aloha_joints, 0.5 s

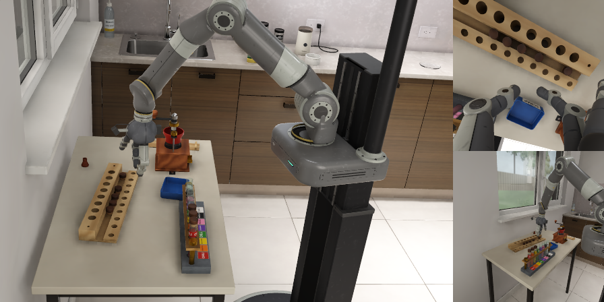R joints 15 44 -19 104 18 40 24, 547 -273 121, 7 1 -100, 4 -100 -1, 31, tips 0 -28 176, 30 125 157, 0 26 178, -30 125 157. Torso joints 872. Base. Camera 887 1380 1059, -33 -83 -45, -94 33 9
[0.267, 0.763, -0.338, 1.810, 0.322, 0.694, 0.425, 0.20, 0.000, -0.028, 0.176, 0.030, 0.125, 0.157, 0.000, 0.026, 0.178, -0.030, 0.125, 0.157, 0.872, 0.000, 0.000, 0.000]

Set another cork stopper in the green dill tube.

[0.369, 0.959, -0.383, 1.585, 0.486, 0.676, 0.614, 0.20, 0.000, -0.028, 0.176, 0.030, 0.125, 0.156, 0.000, 0.026, 0.178, -0.030, 0.125, 0.157, 0.872, 0.000, 0.000, 0.000]
